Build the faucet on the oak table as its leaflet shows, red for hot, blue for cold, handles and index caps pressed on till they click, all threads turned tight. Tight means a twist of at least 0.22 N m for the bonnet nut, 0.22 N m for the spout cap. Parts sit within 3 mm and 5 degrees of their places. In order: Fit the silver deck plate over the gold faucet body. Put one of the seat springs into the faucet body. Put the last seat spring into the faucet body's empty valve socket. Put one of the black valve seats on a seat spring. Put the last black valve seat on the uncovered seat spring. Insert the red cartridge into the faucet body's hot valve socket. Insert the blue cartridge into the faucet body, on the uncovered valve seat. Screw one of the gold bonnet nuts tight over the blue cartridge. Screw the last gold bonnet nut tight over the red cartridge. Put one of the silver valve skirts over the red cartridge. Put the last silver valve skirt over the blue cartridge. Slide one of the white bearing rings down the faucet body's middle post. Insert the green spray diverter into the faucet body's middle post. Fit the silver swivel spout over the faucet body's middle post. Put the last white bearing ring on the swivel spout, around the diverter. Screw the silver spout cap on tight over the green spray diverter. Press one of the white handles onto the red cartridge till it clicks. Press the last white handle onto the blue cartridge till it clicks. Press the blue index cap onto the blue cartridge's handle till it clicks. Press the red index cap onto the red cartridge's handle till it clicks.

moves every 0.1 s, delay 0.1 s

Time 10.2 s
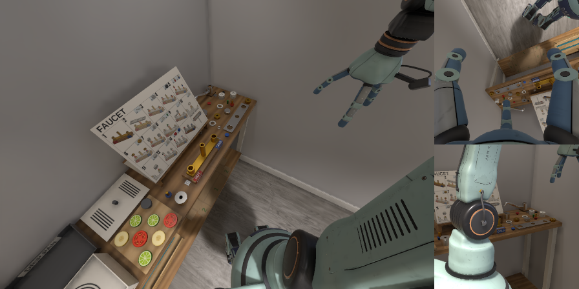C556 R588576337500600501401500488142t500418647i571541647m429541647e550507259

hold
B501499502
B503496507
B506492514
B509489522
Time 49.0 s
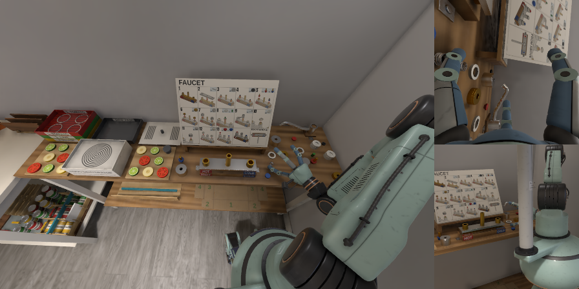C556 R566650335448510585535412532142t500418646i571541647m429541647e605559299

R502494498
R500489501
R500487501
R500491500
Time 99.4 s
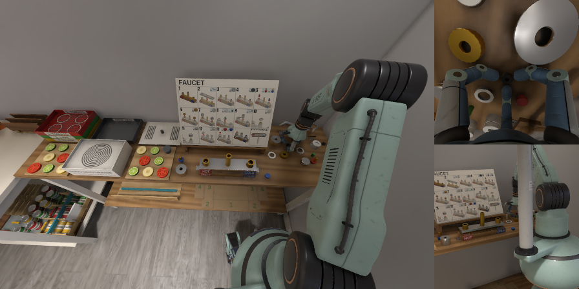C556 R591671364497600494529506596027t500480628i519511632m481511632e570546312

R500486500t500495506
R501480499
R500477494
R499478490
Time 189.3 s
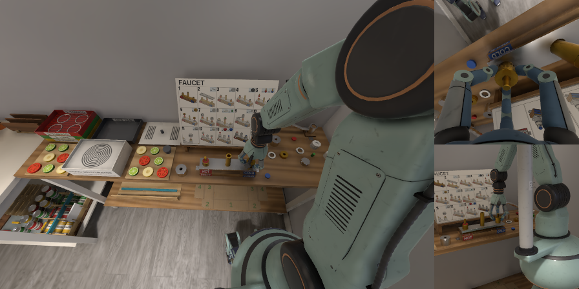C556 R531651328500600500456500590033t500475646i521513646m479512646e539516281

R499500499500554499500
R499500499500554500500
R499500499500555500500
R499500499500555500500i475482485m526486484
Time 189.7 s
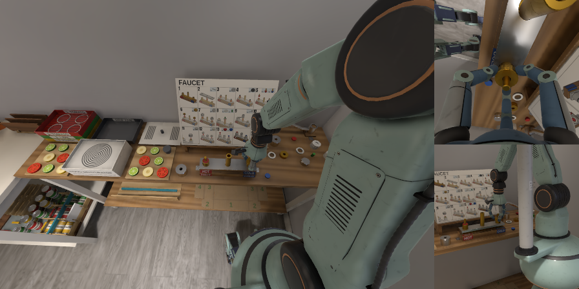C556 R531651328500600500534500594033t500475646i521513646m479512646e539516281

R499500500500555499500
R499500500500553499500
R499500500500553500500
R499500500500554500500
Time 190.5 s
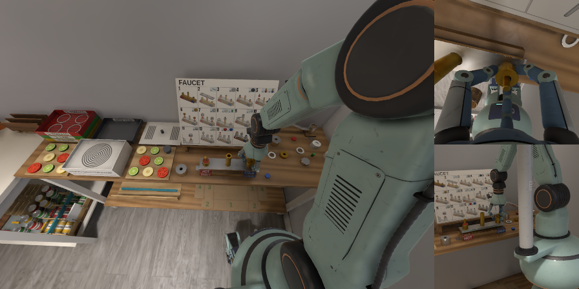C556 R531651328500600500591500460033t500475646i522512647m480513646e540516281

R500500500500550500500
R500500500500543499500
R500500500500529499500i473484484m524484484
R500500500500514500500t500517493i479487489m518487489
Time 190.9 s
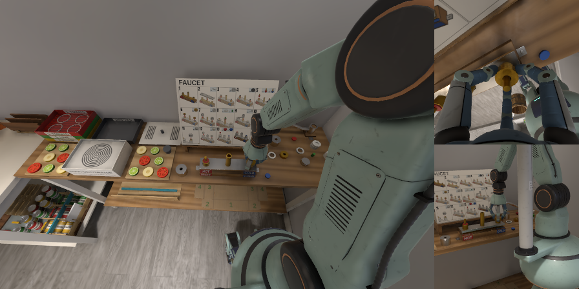C556 R531651328500600500545500411033t500475646i522512647m480513646e540516281

Rt500515494i480488490m517488491
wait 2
Rt500509497i489493495m510494495
Rt500501500i499499500m501499500
Rt500498500i502501500m499501500
Rt500496500i503502500m497502500
Rt500495500i505503500m495503500
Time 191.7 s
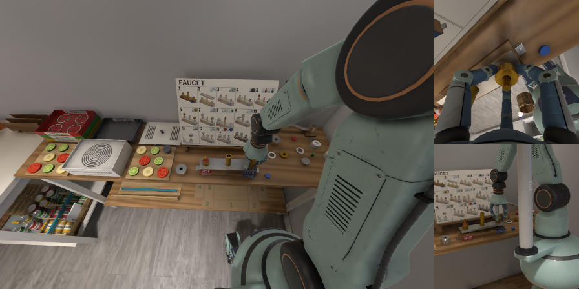C556 R531651328500600500539500408037t500473647i523514647m478513647e540516281

Rt500495500
Rt500498500i502501500
hold
R500500500500494500500
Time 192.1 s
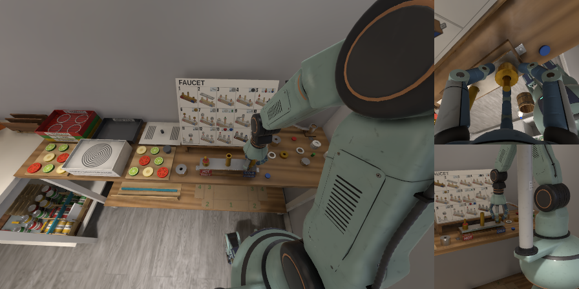C556 R531651328500600500539500408047t500468647i528516647m473516647e540516281

R500500500500480500500
R500500500499465500500
R500500500499454501500
R500500501500447501500
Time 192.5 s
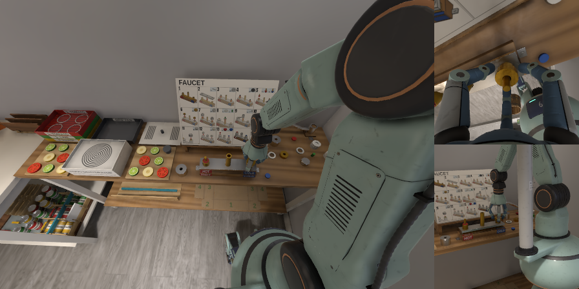C556 R531651328500600500563500423047t500468647i528516647m473516647e539516281

R500500501501445501500
R500500500500445501500
R500500499500444500500
R500500500500444500500
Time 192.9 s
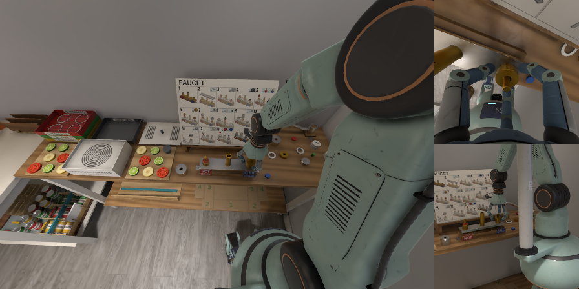C556 R531651328500600500600500492047t500468647i528516647m473516647e540516281

R500500500500445501500
R500500500500444501500
R500500500500445500500
R500500500500444500500
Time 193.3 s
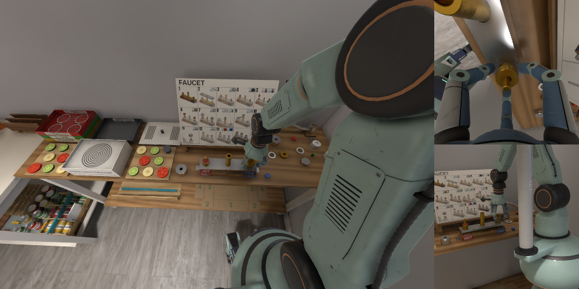C556 R531651328500600500572500569047t500468647i528516647m473516647e540516281

R500500500500444500500
R500500500500445501500
R500500500499445501500
R500500500500445500500
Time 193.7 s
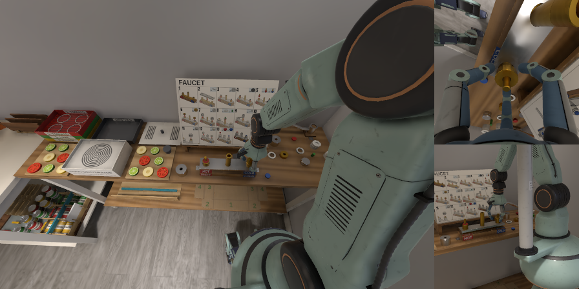C556 R531651328500600500496500600047t500468647i528516647m473516647e540516281

R500500500500445500500
R500500500500444500500
R500500500500445500500
R500500500500444501500
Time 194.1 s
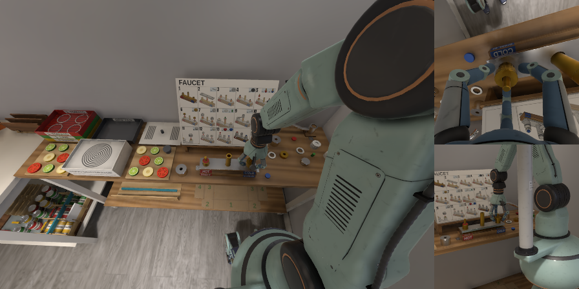C556 R531651328500600500424500564047t500468647i528516647m473516647e540516281

R500500500500444501500
R500500500500449500500
R500500500500456500500
R500500500500469500500
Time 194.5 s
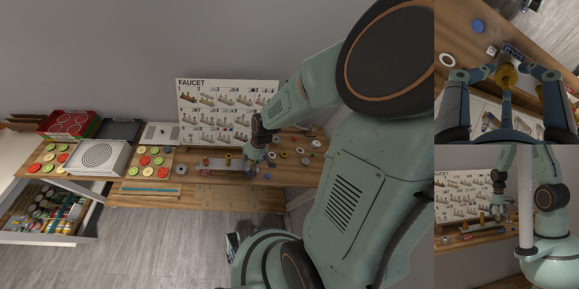C556 R531651328500600500401500488047t500468647i528516647m473516647e540516281

R500500500500486500500
hold
R500500500500500500500
hold
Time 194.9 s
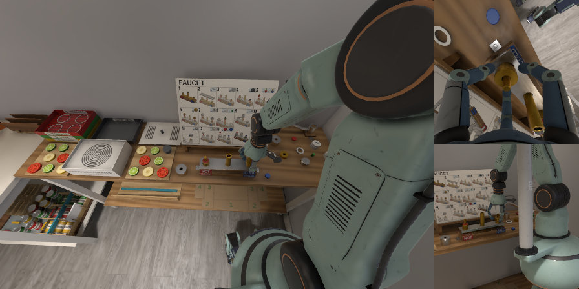C556 R531651328500600500408500461047t500468647i528516647m473516647e540516281

Rt500506500i495497500m504497500
hold
Rt500506500i495497500m504497500
Rt500501500i494497500m505497500
Ri494497499
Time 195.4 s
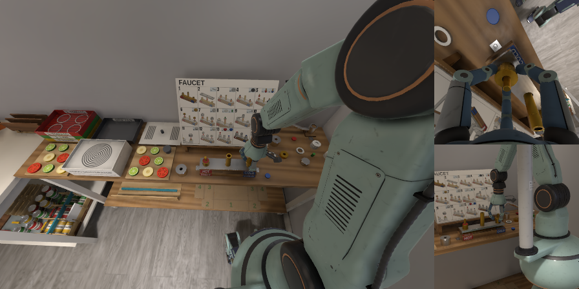C556 R531651328500600500408500461038t500473647i523513647m477513647e540516281

Rt500506498i494497497m505497498
Rt500515494i485491492m515492493
Rt500523490i476486486m524486486
R500500500500506500500t500524489i473484484m526485484
R500499500500520500500
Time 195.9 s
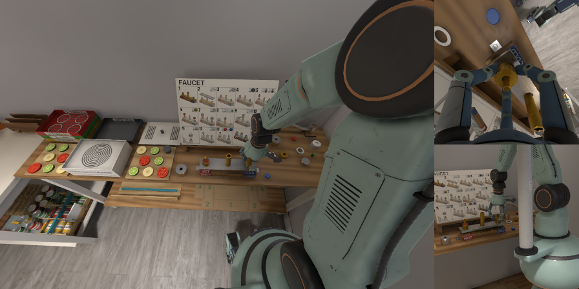C556 R531651328500600500408500462034t500475647i521512647m479513646e540516281

R500499500500535500500
R499499500500546500500
R499499500500553499500m525484485
R500499500500556499500
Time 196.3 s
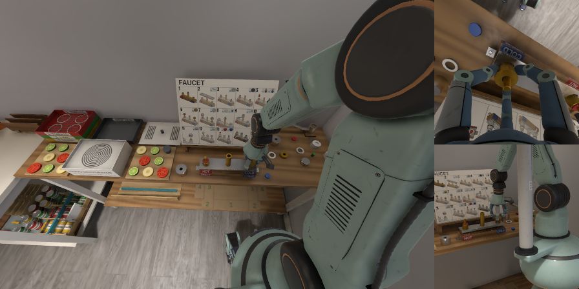C556 R531651328500600500402500518033t500475647i521512647m479513646e540516281

R500499500500555500500
R500499500500555500500
R500499500500556500500
R500499499500557499500
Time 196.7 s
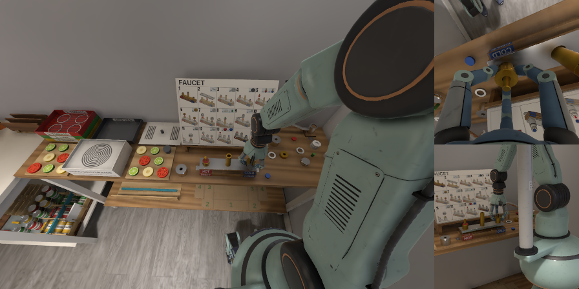C556 R531651328500600500447500585033t500475647i521512646m479512646e540516281

R500499499500556499500
R500499499500555500500
R500499499500550500500
R499499499500543499500
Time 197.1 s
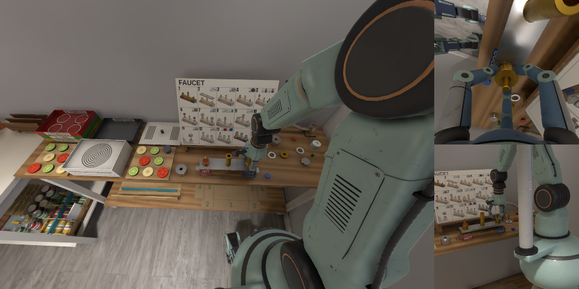C556 R531651328500600500527500596033t500475647i522512647m479513646e540516281

R499499500500537499500i473486484m524482485
R499499500500534500500
R499499500500533500500i471489484m521478485
R500499499500532500500
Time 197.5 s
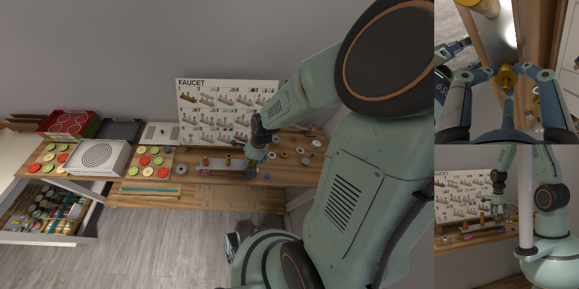C556 R531651328500600500573500568033t500476646i523507646m482519646e540516281

R500499499500531500500t500521490i470496485m518472484
R501499499500531499500i469499485m516468484
R501499498500530499500i469501486m515466484
R500499498500526500500i468503486m514465484
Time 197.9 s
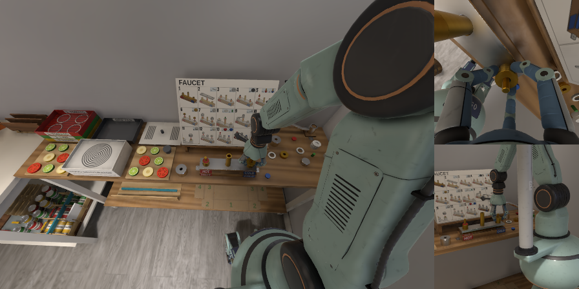C556 R531651328500600500596500529033t500476646i523503645m484522646e540516281

R501499498500518500500i468505486m513462483
R500499495499509500500t501522490i474501488
Rt501522490i476501489
hold
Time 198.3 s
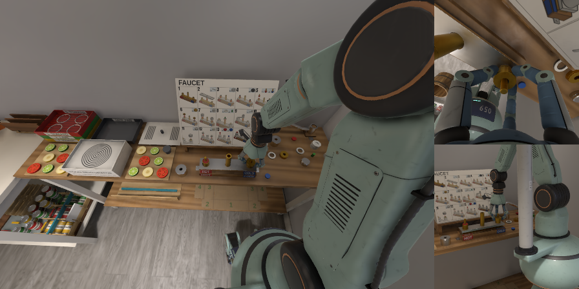C556 R531651329499600500600501509031t500476646i518508645m485522645e540516281

Rt501522489i475502489
Rt500513495i486500495m513480491
Rt500501500i499500500m501498500
Rt500498500i501501500m498501500
Rt500496500i502502500m495501501
Rt500491499i506506499m490502500
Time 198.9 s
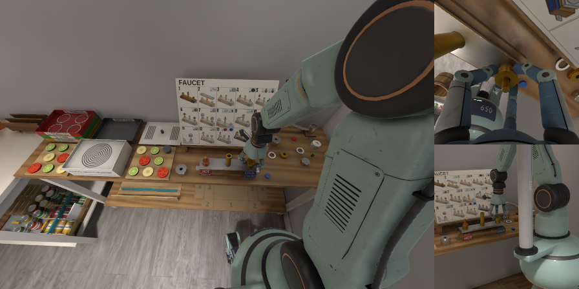C556 R531651328500600500600500508037t500474647i523509646m484524646e540516281

Ri506508500m488497501
Rt500495500i506509500m490495501
Ri504505501m494494501
Ri501501501m497496500
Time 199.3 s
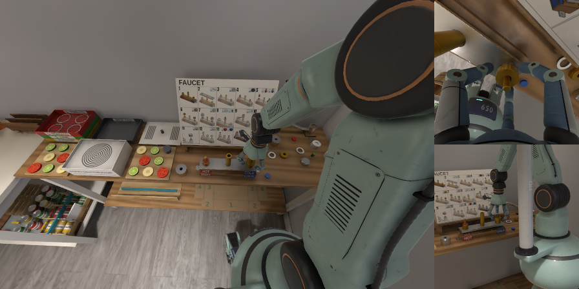C556 R531651328500600499600500508053t500466646i530517646m473521647e540516281

hold
R500497500
R500493500m499499500
R500487500
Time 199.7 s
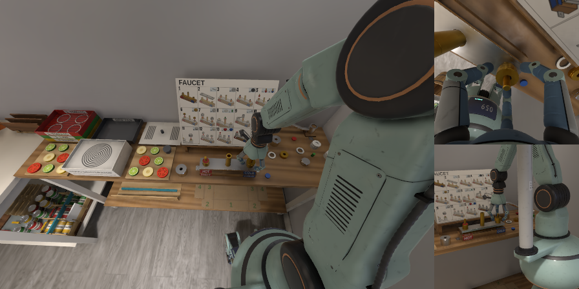C556 R531650328500600499600500508053t500466646i530517647m471518647e540516281

R501478498500498500500
R503471494500492500500
R507467486500485500500
R510466479500477500500
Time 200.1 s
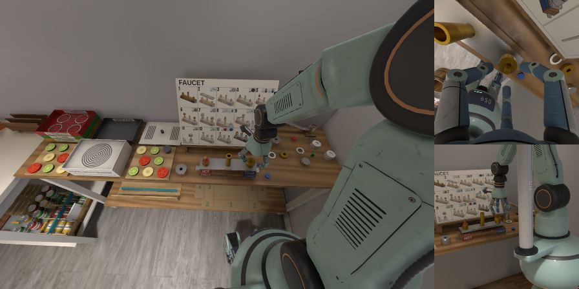C556 R532640326500600500599500516053t500466646i530517647m470517647e541512272

R513467472500470500500
R515468469500466500500
R516467468499464500500
R516470469499463500500
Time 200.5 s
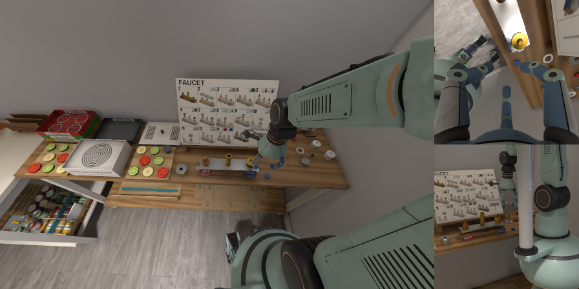C556 R538625314500600501581500558053t500466646i530517647m470517647e545506251

R516474473499463500500
R517483484499464500500
R517496498499464500500
R518508512499464500500
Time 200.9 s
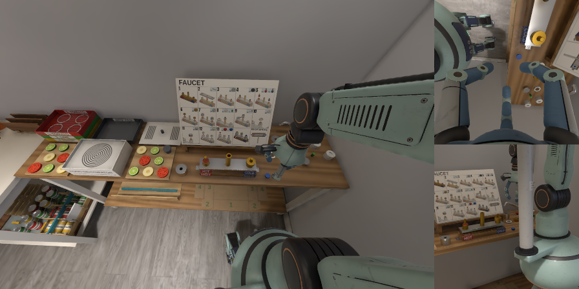C556 R546615304499600500538500592053t500466646i530517647m470517647e545505232

R518518522500463500500
R518523527500464500500
R518524528500464499500
R519524529501463499500
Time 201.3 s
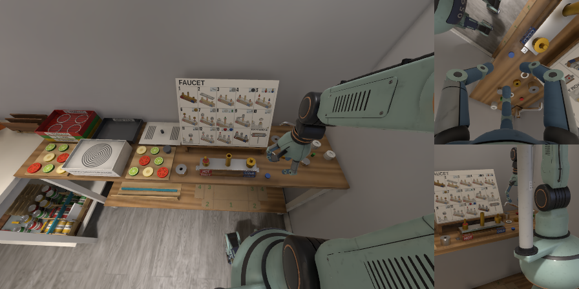C556 R553623314499600499485501599053t500466646i530517647m470517647e544505245

R519525529501463500500
R518525529501463500500
R518524529501463500500
R518524527501464500500
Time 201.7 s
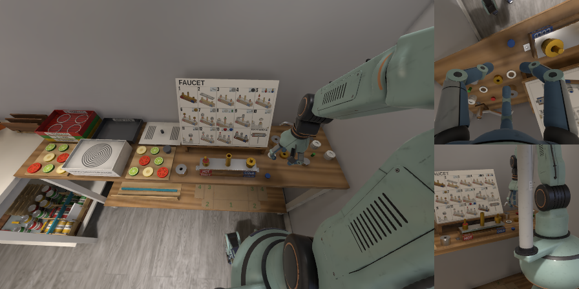C556 R561634326500600499435500576053t500466646i530517647m470517647e548509265

R519525526501464500500
R519525523501463500500
R518524520501463500500
R517524518501463500500
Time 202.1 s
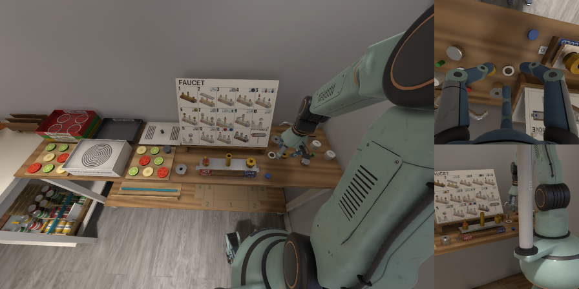C556 R570645337499600499405500530053t500466646i530517647m470517647e553516281

R517524517501464500500
R517524516500465500500
R516522515501468500500
R513518513501473500500
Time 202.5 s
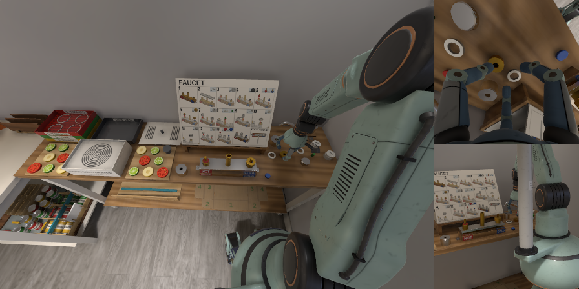C556 R577656345499600499403499477053t500466646i530517647m470517647e559524293

R509512509501481499500
R505507505500489499500
R502503502
R500501500500499500500
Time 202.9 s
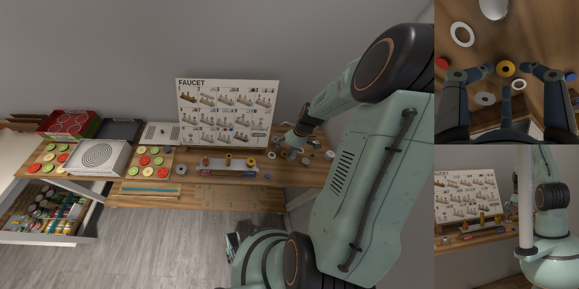C556 R581660348500600499411500454053t500466646i530517647m470517647e562529299

hold
hold
R501504500
R501509500501500500500
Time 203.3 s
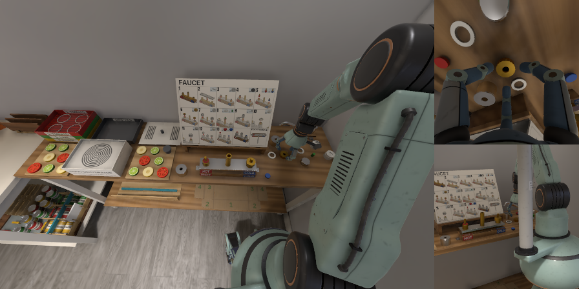C556 R580661348500600499412500453053t500466646i530517647m470517647e562529299

R501514501
R500515501
R500512500
R500507500
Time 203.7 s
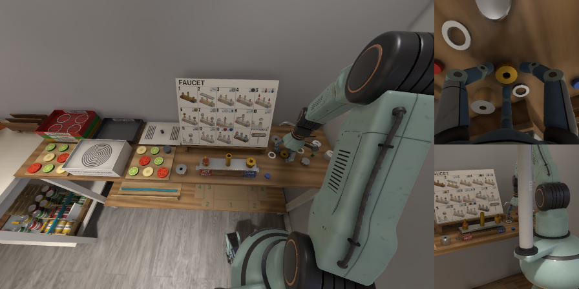C556 R581666348500600500412500453053t500466646i530517647m470517647e563532302

hold
R500501500
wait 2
Rt500505500i495497500m504498500
hold
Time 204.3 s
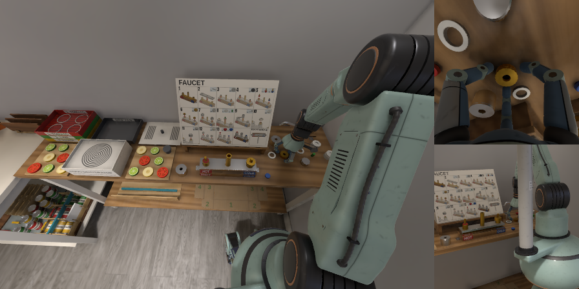C556 R581668348500600500412500453053t500466646i530517647m470517647e563533303

Rt500505500i495497500m504498500
Rt500505500i495497500m504498500
Rt500504500i495497500m504498500
Rt500504500i495497500m504497500
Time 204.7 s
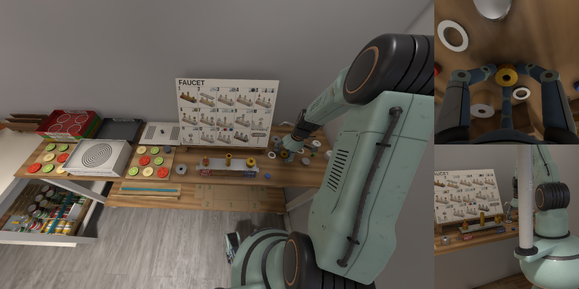C556 R581668348500600500412500453041t500472646i524514647m475515647e563533303

Rt500501500i498499499m501499500
Rt500507497i491495495m509495496
Rt500513494i483490491m517491492
Rt500517493i479488489m521488489
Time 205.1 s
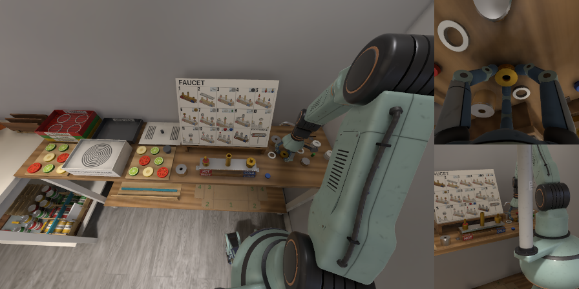C556 R581668348500600500412500453036t500474646i522512646m476514646e563533303

Rt500515494
R500497500t500510496i486492494m513492494
R500494499
R497488497500499500500i485493494
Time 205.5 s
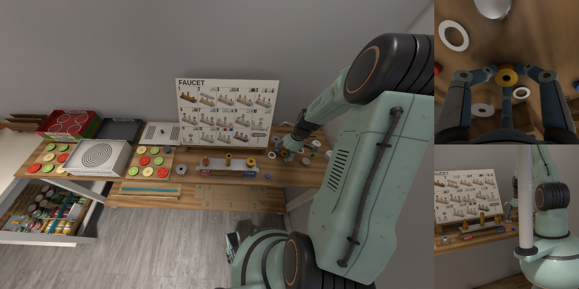C556 R581667348500600500412500453035t500475646i522512646m477513646e563533302

R493482494500496500500
R485475487500492500500
R479471481500489500500t500511496i484492493m514491494
R474469477500487500500t500513495i482491492m516490493
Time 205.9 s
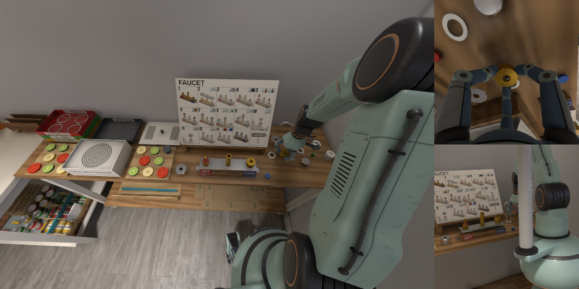C556 R576658344500600501416500446035t500475646i522512646m477513646e560527297

R471468474499486501500t500514494i480489490m518489491
R470468474499485501500t500515494m519489491
R470469475500484500500i480489490
R467473478500484500500
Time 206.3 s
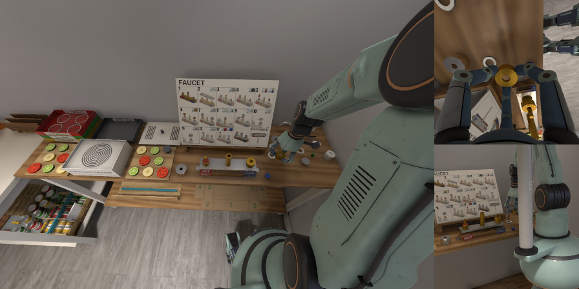C556 R564644333500600501429501429035t500475646i522512646m477513646e552516281

R463476484499484501500
R458482491499484501500
R454487496499485500500
R451489499499485500500
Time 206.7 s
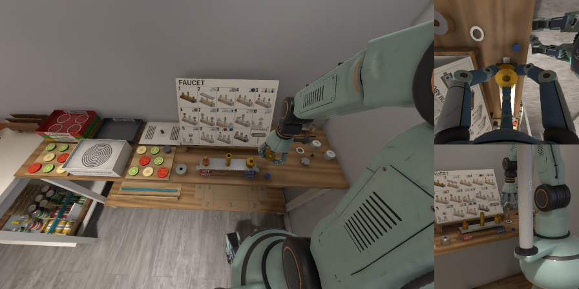C556 R547635327500600501449501414035t500475646i522512646m477513646e546510268

R451490500500485501500
R450491500500484501500
R449491500500484501500
R449490501500484501500
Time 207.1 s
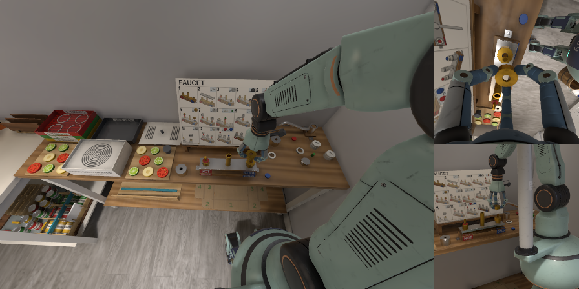C556 R525631326501600501470501405035t500475646i522512646m477513646e541509264

R450491501499484501500
R450496501499483501500
R450501501500483501500
R450508500500481501500
